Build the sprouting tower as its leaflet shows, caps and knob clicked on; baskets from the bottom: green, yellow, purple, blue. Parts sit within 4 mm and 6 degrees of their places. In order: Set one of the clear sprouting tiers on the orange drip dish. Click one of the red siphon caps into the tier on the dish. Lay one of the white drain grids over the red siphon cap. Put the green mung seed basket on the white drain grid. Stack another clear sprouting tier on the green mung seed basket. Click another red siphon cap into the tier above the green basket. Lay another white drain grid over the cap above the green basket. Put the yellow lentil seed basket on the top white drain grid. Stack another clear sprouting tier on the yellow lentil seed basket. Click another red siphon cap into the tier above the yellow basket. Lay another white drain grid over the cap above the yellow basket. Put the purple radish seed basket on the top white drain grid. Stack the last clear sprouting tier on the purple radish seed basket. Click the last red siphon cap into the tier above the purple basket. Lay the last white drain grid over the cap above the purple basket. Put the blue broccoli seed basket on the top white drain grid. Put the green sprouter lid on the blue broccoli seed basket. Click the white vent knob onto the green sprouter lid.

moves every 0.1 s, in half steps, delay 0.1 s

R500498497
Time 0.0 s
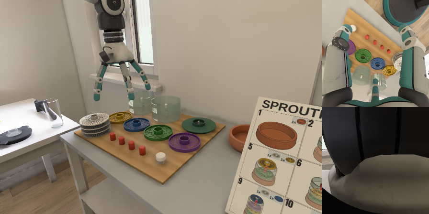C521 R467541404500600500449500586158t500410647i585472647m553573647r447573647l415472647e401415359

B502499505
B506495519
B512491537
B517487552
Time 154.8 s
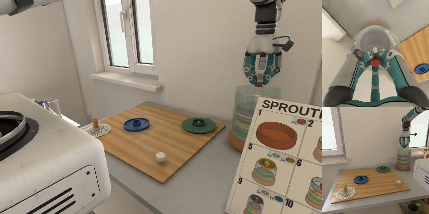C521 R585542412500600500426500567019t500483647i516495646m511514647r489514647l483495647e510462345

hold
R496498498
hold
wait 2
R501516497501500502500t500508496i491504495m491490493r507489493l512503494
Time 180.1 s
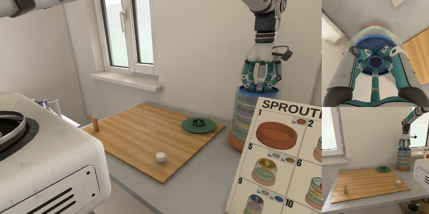C521 R585550412500600500426500567036t500475647i524492646m516522646r484521647l476492646e511464345

R499518498
R498516497
hold
hold
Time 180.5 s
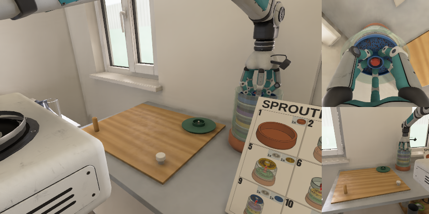C521 R585555412500600500426500567036t500475647i524492646m516522646r484521647l476492646e512467346

R501502497t500509496i491503496m491491494r509490494l511503495
Rt500503499i497501499m497497499r503497499l504501499
Rt500499500i501500500m500501500r499500500l499500500
R498500497r499500500
Rt500499500m500501500r499501500
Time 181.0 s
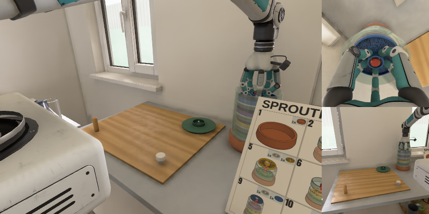C521 R585555412500600500426500567038t500474647i525492646m516522647r484522647l475492647e512467346

R499498496t500499500i501500500m500501500l499500500
R501496497t500497500i503499500m502502500r498503500l497499500
R499492498t500492500i507498500m504506500r496506500l493497500
R498480497t500490500i510497500m506508500r495508500l491497500
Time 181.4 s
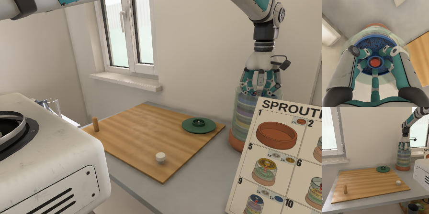C521 R585555412500600500426500567041t500472647i526491646m517524647r483523647l473492647e512467346

R498466497t500489500i511496501m506509500r494508500l489496500
R497442499m504505500r496505500l493498500
R490424507t500500499i501500500m500499500r500500499l499500500
R468424524t500499500i501500500m501500500r500501500l499500500
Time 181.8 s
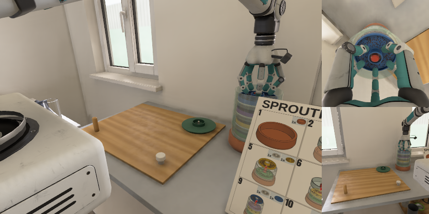C521 R585548412500600500426500567063t500460647i537488647m523532647r477532647l463488647e511464345

R446438542t500496500i504499500m502503500r498504500l496499500
R431460554t500492500i507498500m504507500r496506500l493498500
R422482560i506498500
R419504562r497503500
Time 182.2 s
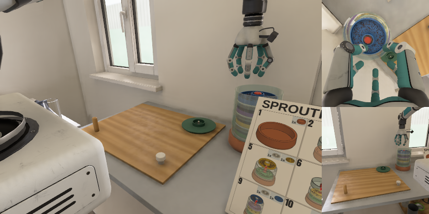C521 R575535421500600500426500567069t500457647i541487647m525534647r475534647l460487647e505458348

R422518563l498499500
R427534559
R431548554
R436562548
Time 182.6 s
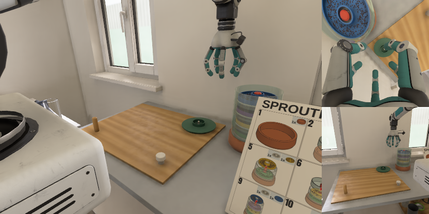C521 R559539435500600500426501567077t500453647i544486647m527538647r473537647l456486647e498459354

R444572543
R454582536
R461588529
R470594520
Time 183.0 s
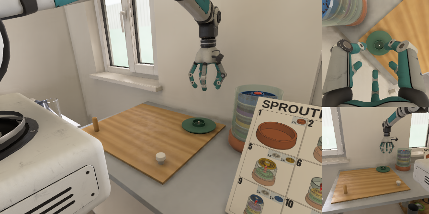C521 R546555445500600499426501567077t500453647i544486647m527538647r473537647l456486647e494467361

R477596516
R485594510
R491588504
R496564501
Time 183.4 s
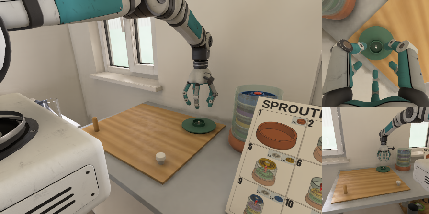C521 R541576449500600499426500567077t500453647i544486647m527538647r473537647l456486647e493480365

R499538498
R501516497
hold
hold
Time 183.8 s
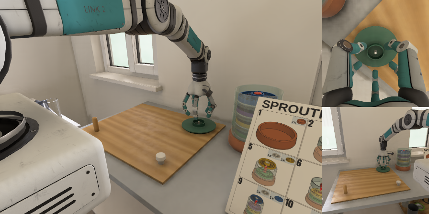C521 R541586450500600500426500567077t500453647i544486647m527538647r473537647l456486647e493487367

hold
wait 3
R499496496
hold
hold
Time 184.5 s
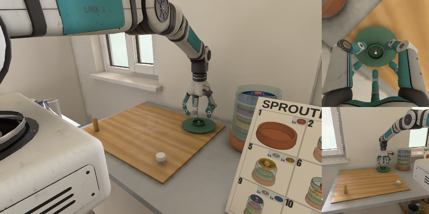C521 R541586449500600500426500567077t500453647i544486647m527538647r473537647l456486647e493487366

hold
R499508498t500503500i496501500m498496500r502497500l503501500
R497522499i496501499m498496499r503497499l503501499
R496538498t500506499i491503498m495492498r506493498l509503498
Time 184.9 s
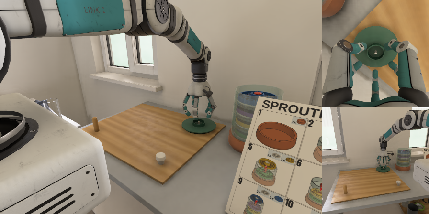C521 R541587450500600500426500567074t500455647i543486647m526536647r473536647l457486647e493487367

R498548497t500502500i498501500m499498500r501499500l502501500
R501540497t500504500i497501501m498497501r502497501l503501501
R499526496t500506500i495501501m497496501r503496501l504501501
Rt500509500i491503500m494493500r505493500l508503500
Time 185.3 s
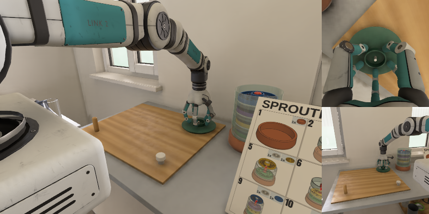C521 R541596450500600500426500567065t500459646i538488647m524532647r476533647l461487646e493496367

R499500496t500511500i489504500m493491500r506491500l511503500
Rt500507500i495502500m497496500r503496500l509503500
Rt500501499i497501498m498497498r502497498l502501499
R501498497t500505497i491503495m494491495r506492495l508502496
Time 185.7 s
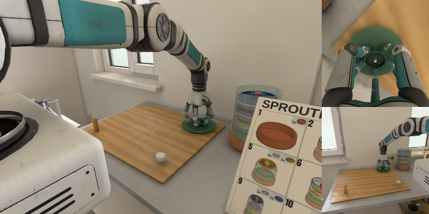C521 R541597450500600500426500567054t500466648i532490648m521528648r479529648l467490648e493496367

R499484498t500510495i485504493m490486492r509487493l513504493
R498464497t500511496i484505494r510487494l515505494
R499432496i485505494m490488494
R501406494
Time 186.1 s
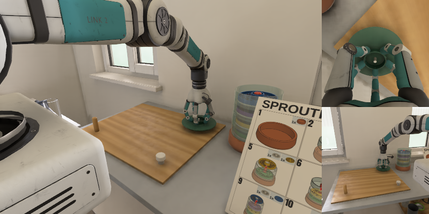C521 R540593450500600500426500567052t500466646i531490646m520527646r480527646l467490646e493493367

R503390491
R504388485
R508386480
R512388475
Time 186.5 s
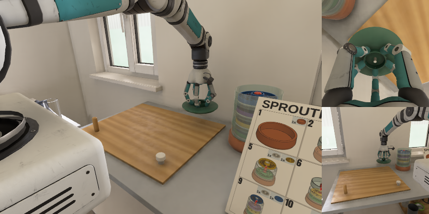C521 R541570448500600500426500567052t500466646i531490646m520527646r480527646l467490646e493476365

R516390467
R521396459
R528400452
R535408445
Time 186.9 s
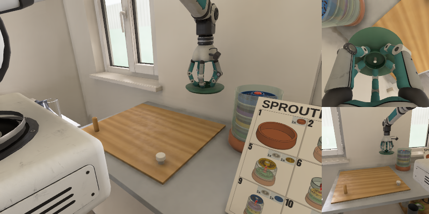C521 R545547441500600500426500567052t500466646i531490646m520527646r480527646l467490646e492459358

R548420439
R558434432
R573452429
R582470432
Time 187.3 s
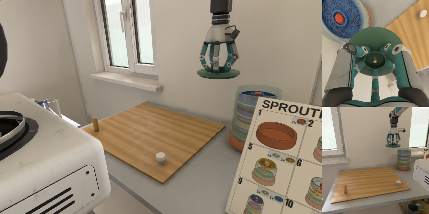C521 R556532428500600500426500567052t500466646i531490646m520527646r480527646l467490646e494448350

R591492438
R594512446
R589532456
R578544466t500511496i486505494l515504494
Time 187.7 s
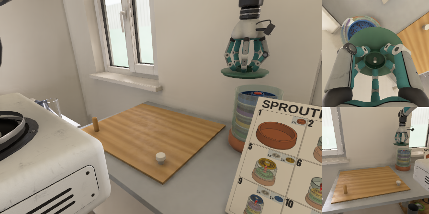C521 R576532416500600500426500567052t500466646i531490646m520527646r480527646l467490646e503451345

R553542478
R527532489
R507514496
hold
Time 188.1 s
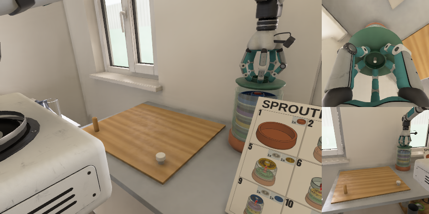C521 R585540412500600500426500567052t500466646i531490646m520527646r480527646l467489646e510462345

hold
R499498498
Rm489489495
R499500498
